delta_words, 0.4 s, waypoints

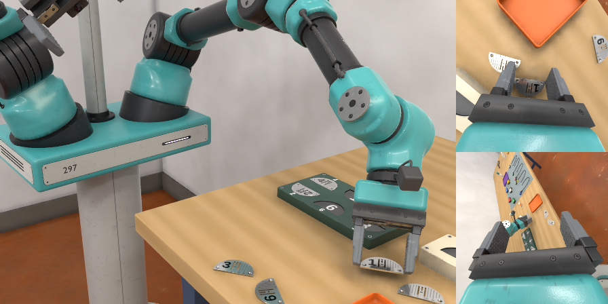R -185 82 670, 58 45 -68, -75 63 -23, 94. L 213 398 601, -18 79 -58, -95 1 31, 57. Camera 428, 0 37 93, 100 -1 0

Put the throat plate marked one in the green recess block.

R right 0 L left 4 up 34 away 10 cw 9 tipright 7 close 10
